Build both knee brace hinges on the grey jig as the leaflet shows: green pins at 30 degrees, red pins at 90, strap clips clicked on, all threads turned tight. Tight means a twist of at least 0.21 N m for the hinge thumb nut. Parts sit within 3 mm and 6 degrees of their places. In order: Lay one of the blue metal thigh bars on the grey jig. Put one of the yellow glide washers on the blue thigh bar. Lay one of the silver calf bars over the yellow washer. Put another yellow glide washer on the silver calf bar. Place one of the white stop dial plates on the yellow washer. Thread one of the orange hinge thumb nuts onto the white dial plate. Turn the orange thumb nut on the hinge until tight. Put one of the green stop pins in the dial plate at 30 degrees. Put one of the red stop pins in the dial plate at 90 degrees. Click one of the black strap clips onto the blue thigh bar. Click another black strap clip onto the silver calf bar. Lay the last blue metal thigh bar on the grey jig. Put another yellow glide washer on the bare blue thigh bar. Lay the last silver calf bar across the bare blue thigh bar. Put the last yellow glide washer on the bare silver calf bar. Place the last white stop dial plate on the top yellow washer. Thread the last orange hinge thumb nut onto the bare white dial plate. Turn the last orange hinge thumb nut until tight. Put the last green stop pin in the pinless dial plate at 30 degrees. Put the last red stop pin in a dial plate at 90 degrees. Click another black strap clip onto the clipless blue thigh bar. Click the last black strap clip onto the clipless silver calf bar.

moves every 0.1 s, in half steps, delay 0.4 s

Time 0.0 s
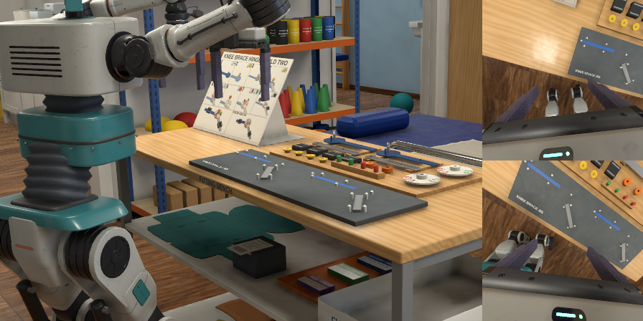C514 R495579707500600500584500446128e509517633 L451580775500600500584500446128e380526794

hold
B500500498
B500500493
B500500487
B500500481
B500500474
L501500499 B500500467
R500500497 B500500461
B500500456
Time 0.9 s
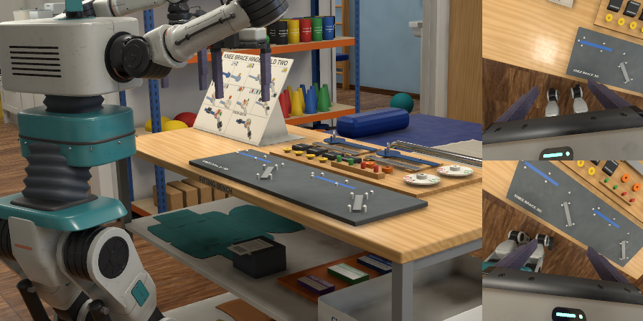C514 R495579703500600500582500443128e507517629 L455580773500600500582500443128e384526794

B500500451
B500500446
B500500441
B500500436
B500500432
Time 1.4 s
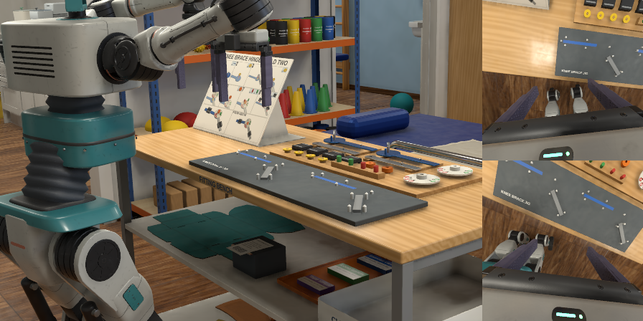C514 R497579685500600500572500430128e497518610 L468580761500600500572500430128e401526793

L501500499 B500500429
B500500426
B500500423
B500500421
R499500499 B500500419
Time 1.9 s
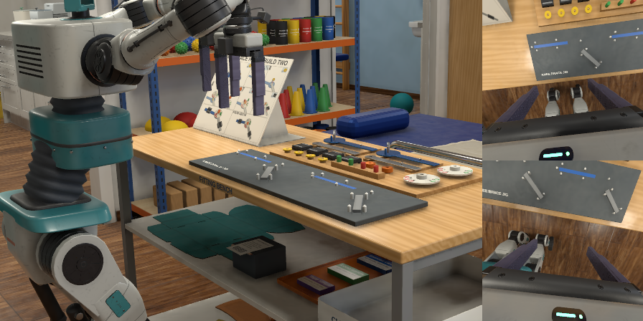C514 R493579657500600500552500415128e474518585 L484580738500600500552500415128e428526786

B500500418
B500500418
B500500418
B500500418
B500500419
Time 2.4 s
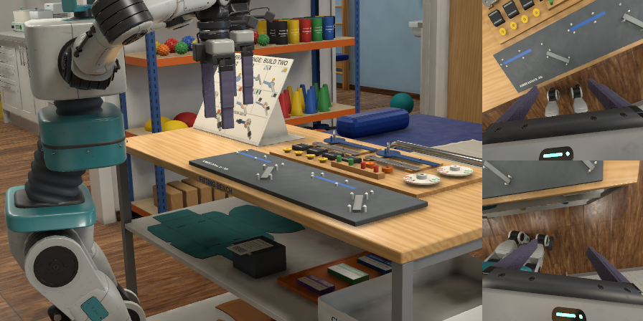C514 R479579626500600500523500403128e439518563 L495580705500600500523500403128e456526769

B500500421
B500500423
B500500425
B500500428
B500500432
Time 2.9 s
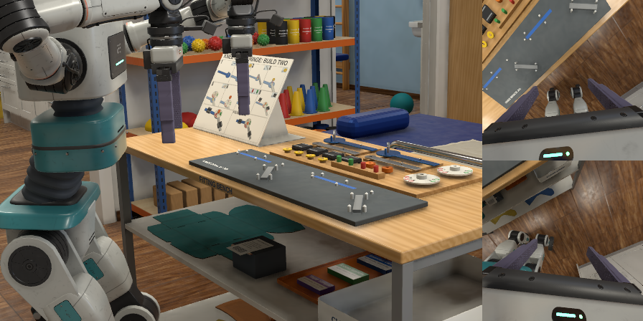C514 R456579600500600500492500400128e397518553 L496580671500600500492500400128e479526743

B500500436
B500500440
B500500445
B500500450
R503500500 L501500501 B500500455
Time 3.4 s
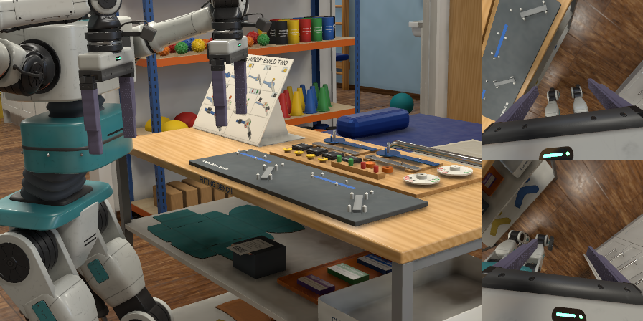C514 R430579585500600500465500406128e361518555 L487580642500600500465500406128e490526715

B500500461
B500500467
B500500473
B500500479
L501500501 B500500486
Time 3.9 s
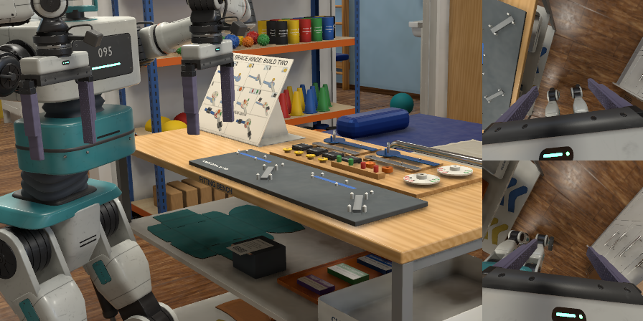C514 R410579578500600500448500414128e337518562 L477580624500600500448500414128e494526696

R501500501 B500500493
B503500498
B512500501
B525500503
B538500505
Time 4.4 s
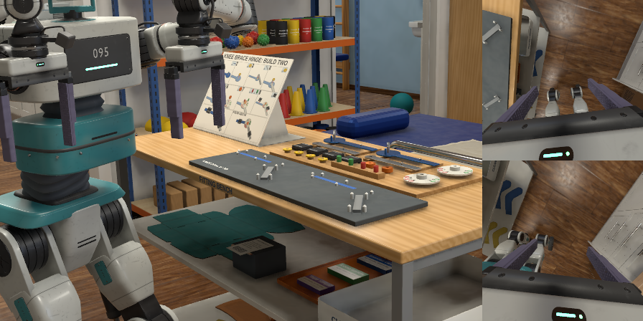C514 R402579577500600500442500418128e328517566 L473580617500600500442500418128e495526688

B549500506
B556500506
B559501506
B558501506
B554500506
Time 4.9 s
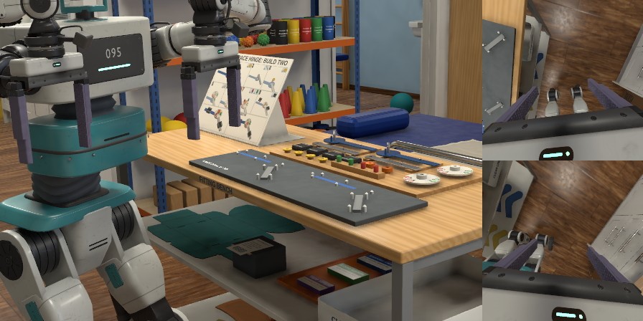C514 R417578568500600500443500418128e343517556 L486580610500600500443500418128e508526680

B547500506
B536500504
B523500503
B509500501
hold
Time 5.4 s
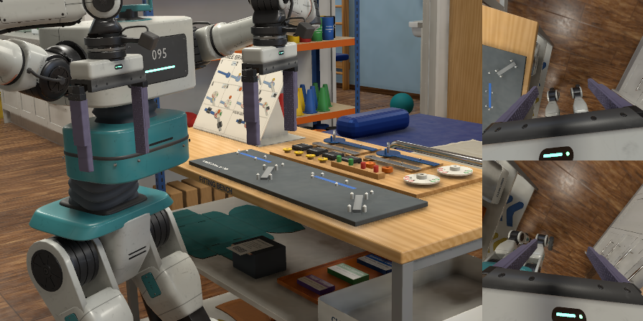C514 R445579551500600500445500416128e372517537 L514580594500600500445500416128e533526666

L497498503
hold
hold
hold
hold
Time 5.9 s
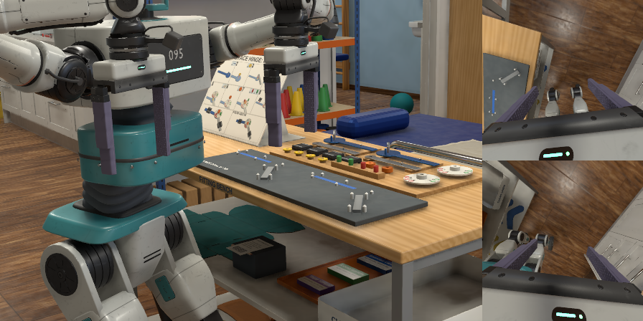C514 R450578549500600500446500416128e377517534 L519580592500600500446500416128e538526663

L502502511500496500460
L507506529500490500460
L513510553500480500460
L520514576500470500500
L527518599501462501500
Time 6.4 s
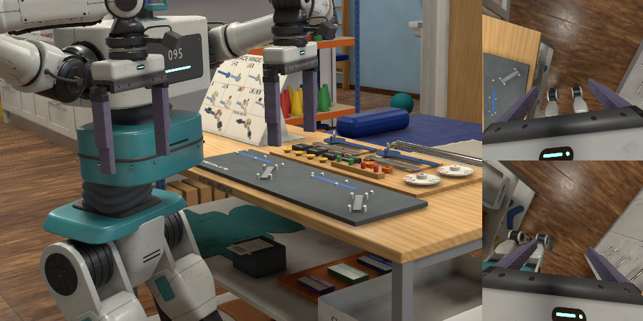C514 R451579548500600500446500416128e377517534 L519580593500600500447500415128e539526664

L531520615501456501460e533508615
L530520623501454501460
L531520625501452501465
L531522625501452501500
L531522625503452500500
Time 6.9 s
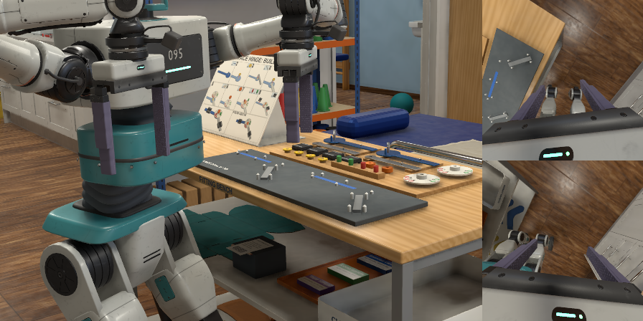C514 R451579548500600500446500416128e377517534 L525584615500600499475499403071e548528687

L531522625503452500500
L531522625503454500500
L534522625501454501500
L534522625501452501500
L531522625503452500500
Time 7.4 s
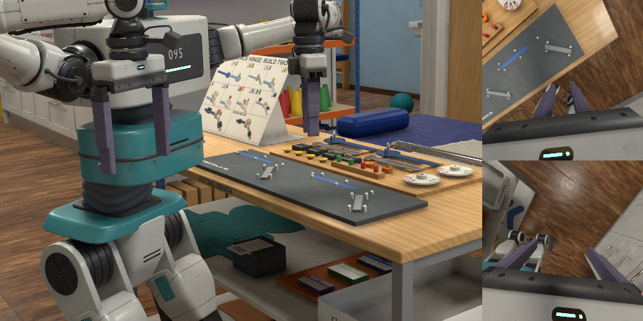C514 R451579548500600500446500416128e377517534 L534590650500600499521499402036e547534724

L531522625503452500500
L533522624503452500500
L533522624503454500500
Re501498501 L533522624501454501500e408526559
L533522624503452500500e414524548
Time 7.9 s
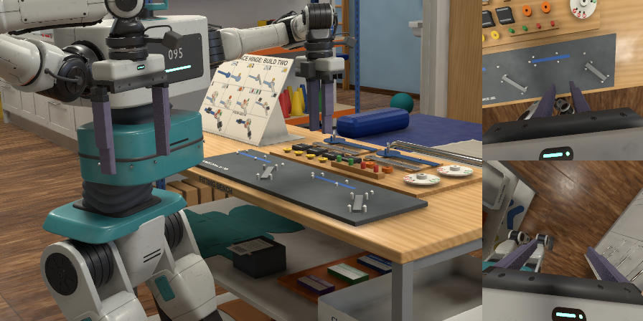C514 R451579548500600500446500416128e377517534 L543597685500600499562499421036e526543757

L533522624501452499500e419520535
L531522625503454500500e432516526
L533522624503454500500e444512518
L533522624501452499500e458506510
L533520624501452499500e467500508
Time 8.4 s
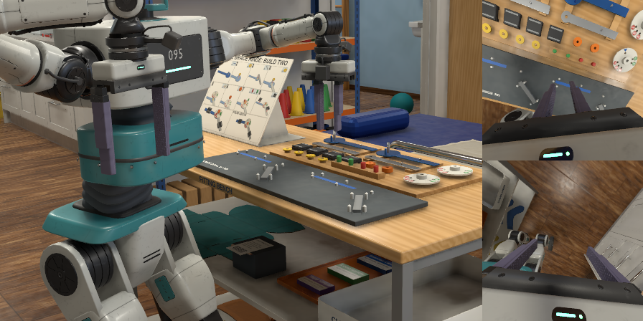C514 R451578548500600500446500416128e377517534 L552603719500600499590500457036e501549773

L533522624503452500500e480502505
L536522624503454500500e493504501
L536522624501454499500
L534520622503454497500
L533520618503454497500
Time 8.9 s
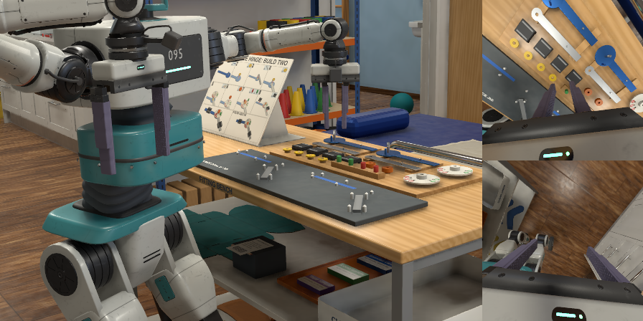C514 R451579548500600500446500416128e377517534 L560609754499600499600501502036e489551776

L531518601501460499500
L527514581503468500500
L521512556504478499500
L516514536503486497500
L510516520
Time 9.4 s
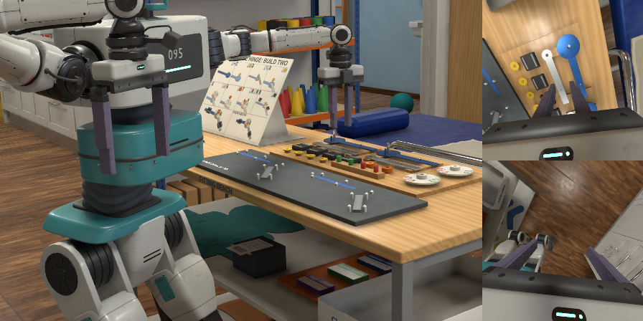C514 R451579549500600500446500416128e377517534 L568615786499600498590501543036e494550775

L507516510501498499500
L503510503
hold
L501500499
hold
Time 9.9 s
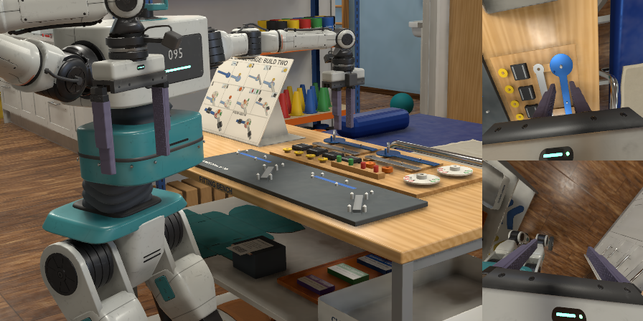C514 R451579549500600500446500416128e377517534 L571619796500600500584500554036e499549774

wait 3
L501510499500498500500
L503522500
L501534501e506512497
L501542501e503510497
L500536500
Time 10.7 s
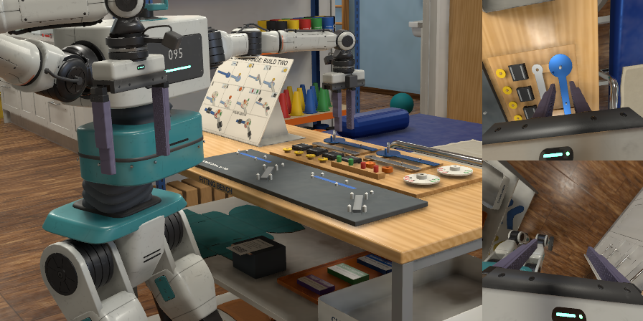C514 R451579548500600500446500416128e377517534 L571620796500600500584500555036e500549774

L500526500
L500512500
L500504500
hold
L500500500500500500464
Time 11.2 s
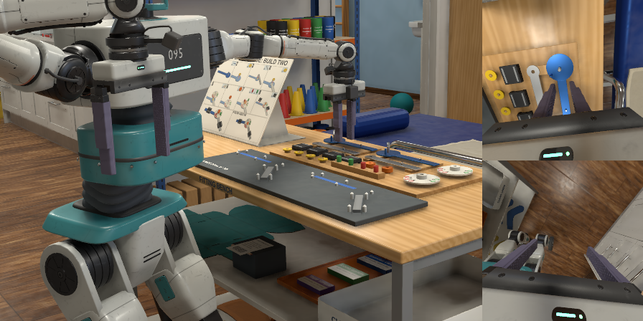C514 R451579549500600500446500416128e377517534 L571629796500600500583500555036e501551773

hold
hold
hold
hold
hold
hold
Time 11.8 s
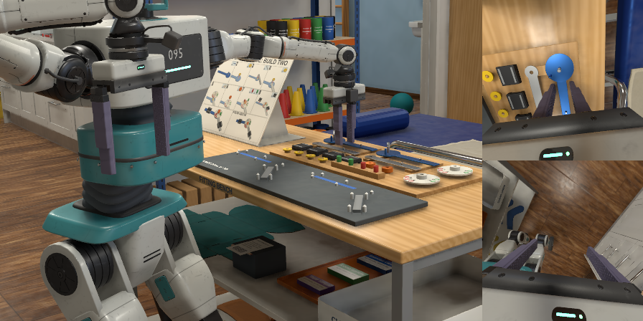C514 R451579548500600500446500416128e377517534 L572630796500600500583500555026e501551773

hold
L500488500
L499472499
L499456496500502500500
L499446490500508500500
L497454470500526500500
L493472447501544501500
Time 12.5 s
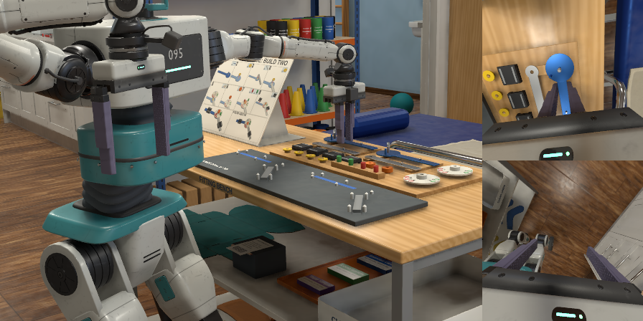C514 R451579549500600500446500416128e377517534 L572628796500600500583500555023e500551773

L490486423501562501500
L488496406499574501500e478506506
L488500400497580503500e489510502
L489500397499582501500
L487500396497584500500
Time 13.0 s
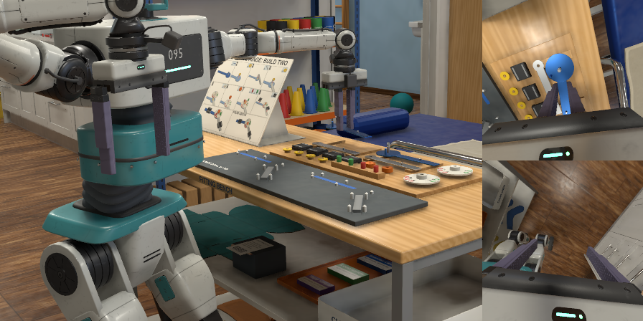C514 R451579549500600500446500416128e377517534 L570618785500600501597499525023e495550775

L487500396499584501500
L487500396499582501500
L487500396499582501500e523502493
L487500396499584501500
L489498397499584501500
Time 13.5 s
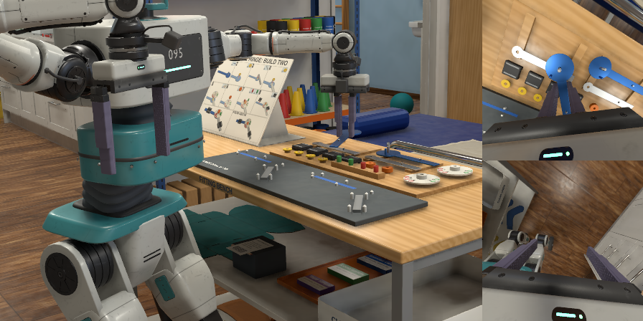C514 R451579548500600500446500416128e377517534 L567618756500600501586500448023e494550775

L489500397499582501500
L487500396499582501500
L486498397499582501500
L489498397497582500500
L489500397497582500500
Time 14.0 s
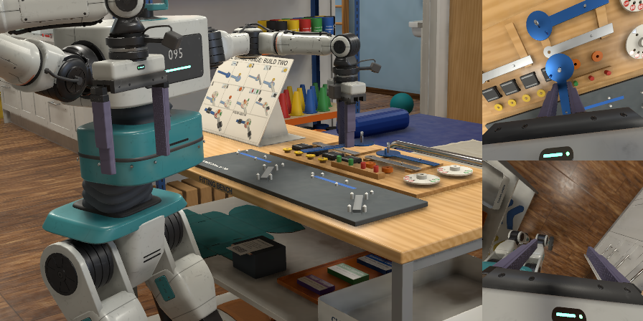C514 R451579549500600500446500416128e377517534 L563618727500600501522501402023e503548772

L487500399500582500500
L488500406500576500500
L492504419500566500500
L493518442499548501500
L495530461497530500500
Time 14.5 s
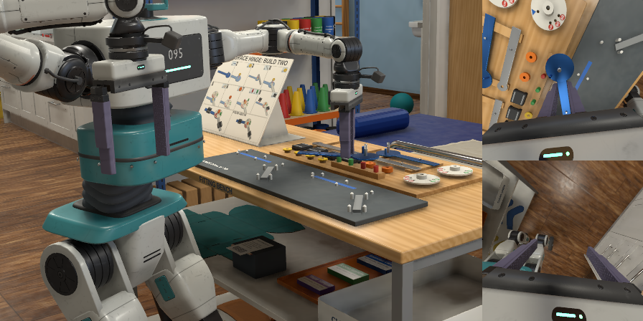C514 R451579549500600500446500416128e377517534 L560618699500600500445500417023e520546762

Re500502500 L498536483499514499500e511498488
L499534496
L500526500
L500518500
L501510501
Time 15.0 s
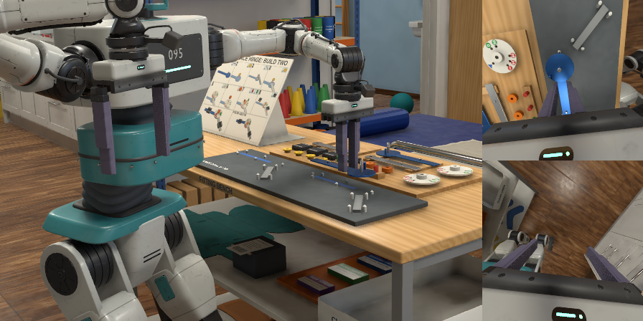C514 R451579549500600500446500416128e377517534 L558624684500600500416500445023e530546753

L500502500
hold
hold
hold
L500500500
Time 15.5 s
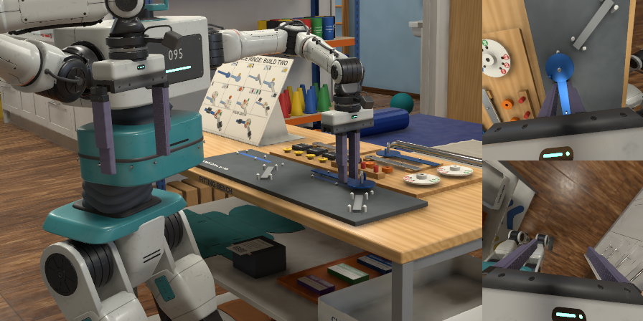C514 R451579548500600500446500416128e377517534 L558628684500600500416500445023e531546753

L497504500
L496508501
L499508501
L500508500
L500510500
L500508500
L500508500
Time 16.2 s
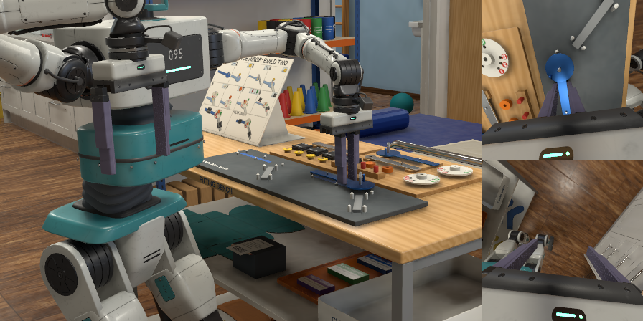C514 R451579548500600500446500416128e377517534 L557630684500600500416500445023e531546753

L500506500499500501510
L500502500499500501507
hold
hold
hold
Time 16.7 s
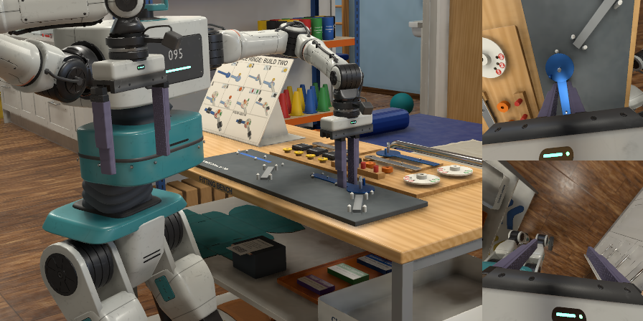C514 R451579548500600500446500416128e377517534 L557632684500600500416500445023e531547753

hold
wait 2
L500488500
L500472500
L500450500
L498440507500500500508
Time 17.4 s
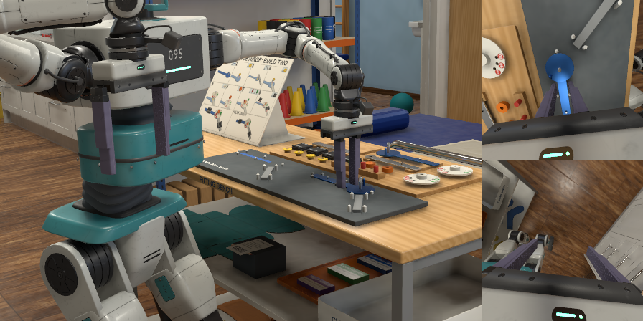C514 R451579548500600500446500416128e377517534 L558632684500600499416499445030e531547753

L494448529501506499500
L488464556501512501500
L482480588501518501500
L477494612500522500500
L473500623500524500500
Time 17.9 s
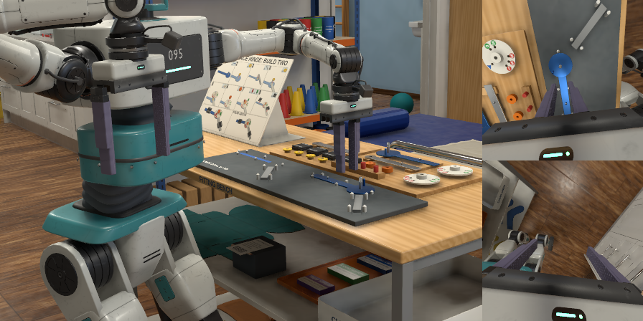C514 R451579548500600500446500416128e377517534 L557620687500600500415500447030e527545756

L473500626501526501500e382524555
L475500628501526501500e384524542
L476502626500526500500e391518528
L473502626503526500500
L475500619503524500500
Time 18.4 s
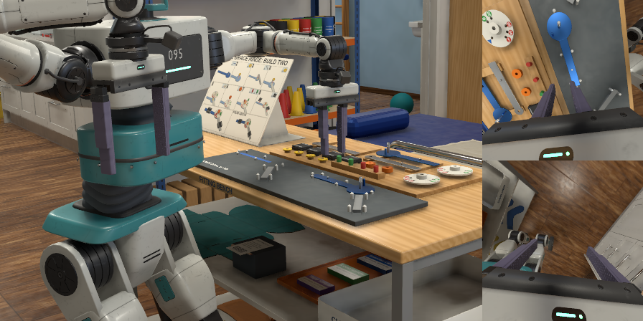C514 R451578548500600500446500416128e377517534 L551617717500600499406500465038e500549773

L479500602503520500500
L483502580501516499500e452502500
L490504555501512499500e472506498
L494508535501508501500
L497516521501504501500
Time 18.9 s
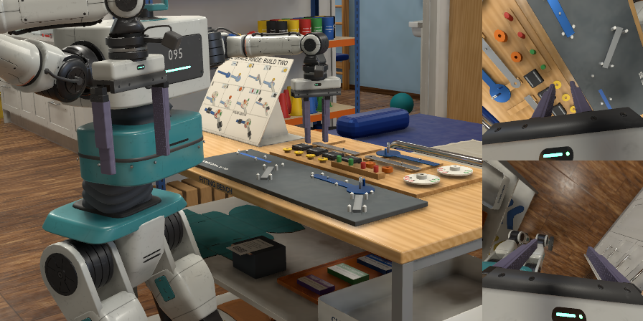C514 R451579549500600500446500416128e377517534 L544617750500600499401500487038e474552778

L498518513
L498512504501502499500
L500504500
L500500500500500500500
hold
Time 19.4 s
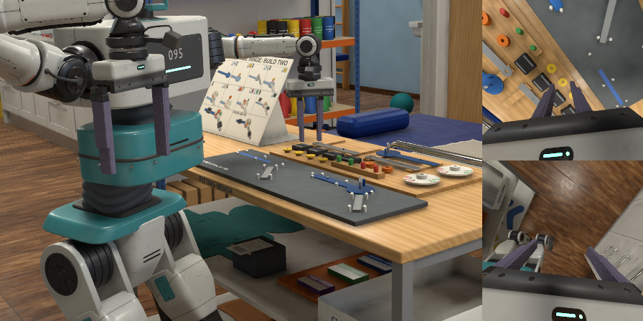C514 R451579548500600500446500416128e377517534 L542620760500600499400500494038e469552778

hold
L501508499
L501520499
L500532500
L500538500e504508499
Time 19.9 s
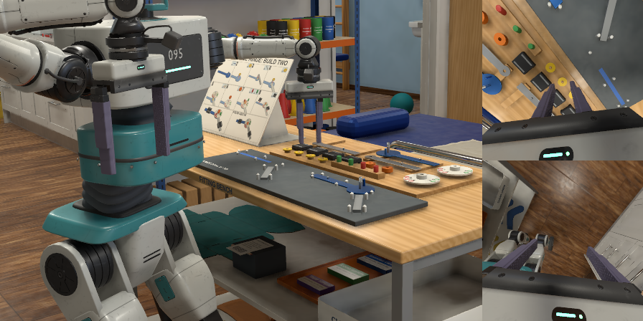C514 R451579549500600500446500416128e377517534 L542621760500600500400500494038e469552778

L500534500e504510499
L500524500
L500512500
hold
hold
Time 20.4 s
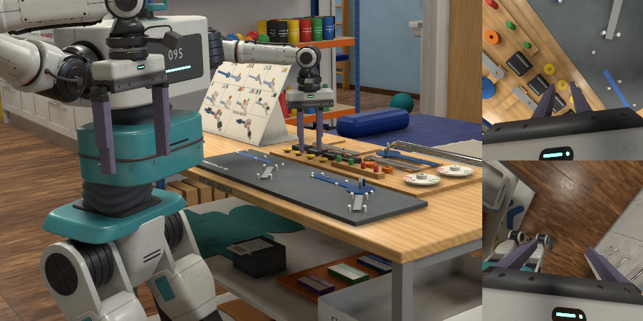C514 R451579549500600500446500416128e377517534 L542629760500600500400500494038e470554778

L500498500500500500462
hold
hold
hold
hold
hold
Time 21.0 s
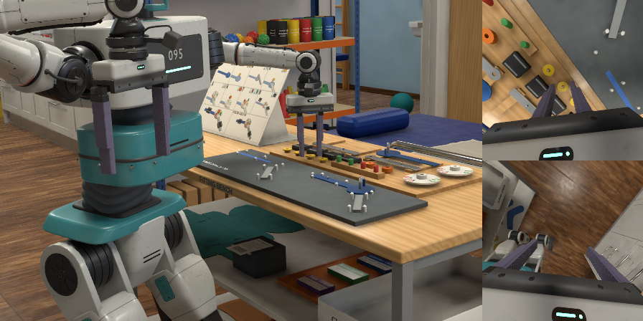C514 R451579548500600500446500416128e377517534 L542630760500600500400500494038e470554778

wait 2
L500488500
L500472500
L500458497
L503448489
L511456461e520500501
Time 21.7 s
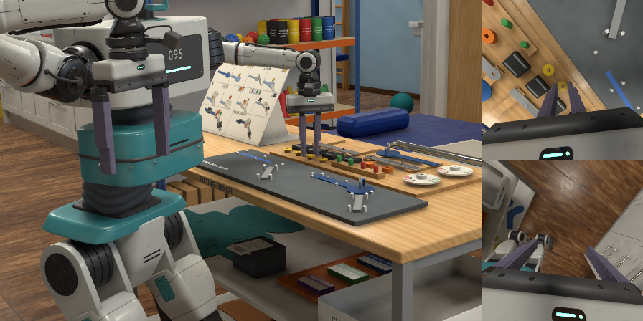C514 R451579548500600500446500416128e377517534 L542630760500600500400500494025e469553778

L519472429e541504501
L525488402e564498499
L530496384e584494495
L532500377e598490487
L532500377e608484476
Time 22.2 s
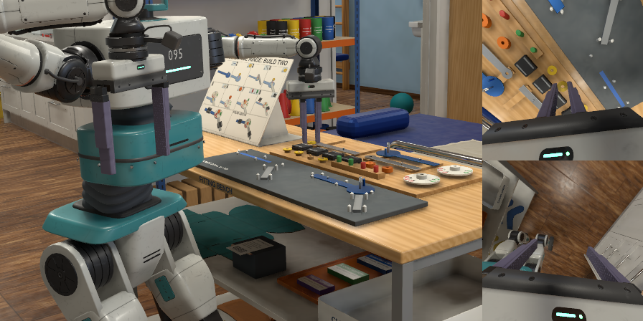C514 R451578548500600500446500416128e377517534 L544618754500600500400500494025e474552778

L531500378e608484468
L532500377e610484455
L532500377
L531500378
L529500383
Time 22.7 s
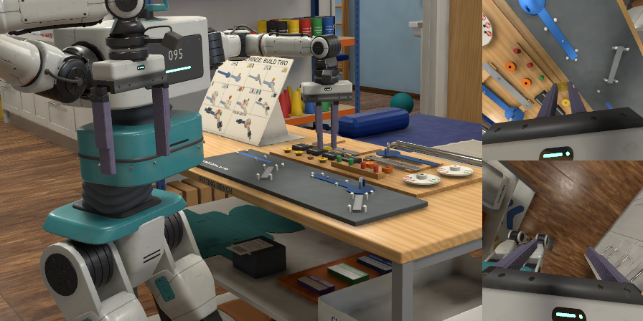C514 R451579549500600500446500416128e377517534 L552617722500600501400500495025e502549773

L527500395
L521500419
L516502443e535490458
L510504464e521488473
L507504478e514498482
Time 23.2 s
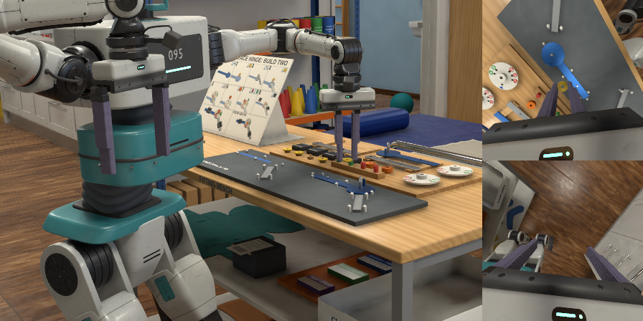C514 R451579548500600500446500416128e377517534 L560618688499600501400499494025e530545754

L504508483e511504485
L504512486e509502486
L503514492e505500493
L502516496
hold
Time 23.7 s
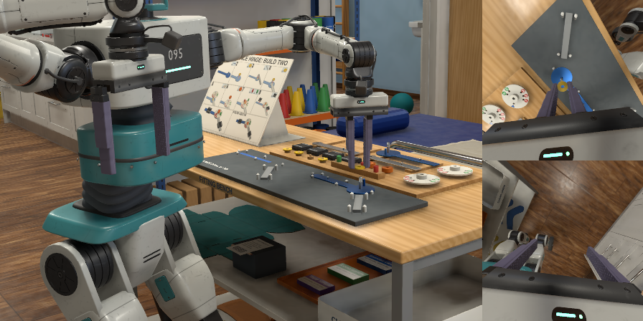C514 R451579548500600500446500416128e377517534 L564619676500600500400500494025e537544745

hold
L499500501
hold
hold
hold
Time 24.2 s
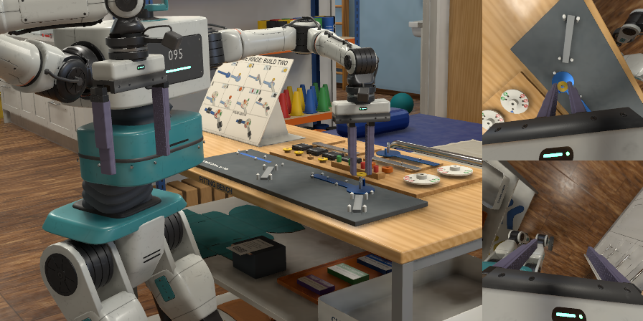C514 R451579549500600500446500416128e377517534 L564622674500600500400500494025e538544744

L500502500
L500506503
L500510503
L499510501
L500510500
L500510500
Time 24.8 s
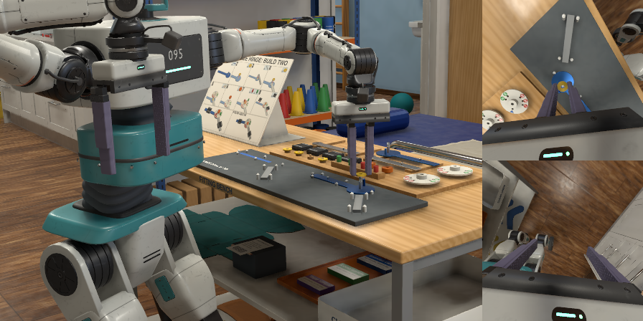C514 R451579548500600500446500416128e377517534 L564622674500600500400500494025e538544744

L500510500
L500510500
L500512500
L500512500
L500510500
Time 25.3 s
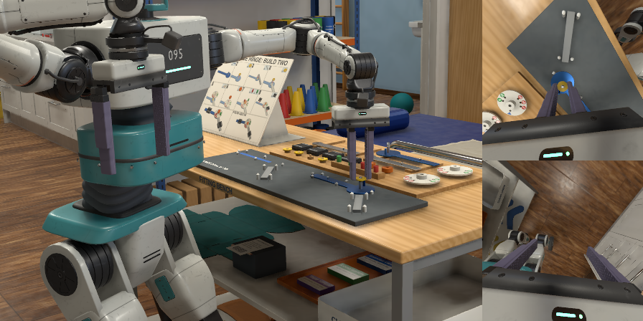C514 R451579548500600500446500416128e377517534 L564625675500600500400500494025e538545744

L500510500
L500510500
L500510500
L500510500
L500510500
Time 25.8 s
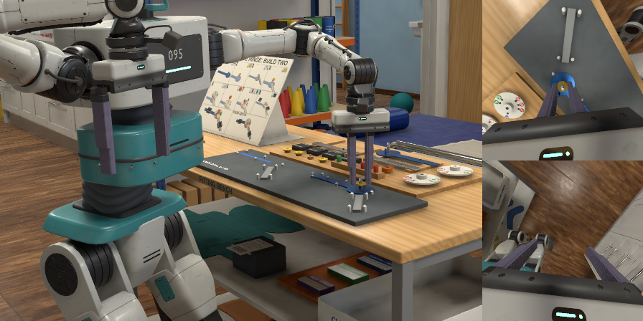C514 R451579548500600500446500416128e377517534 L564628675500600500400500494025e538546744

L500508500500500500510
L500504500500500500508
hold
hold
hold
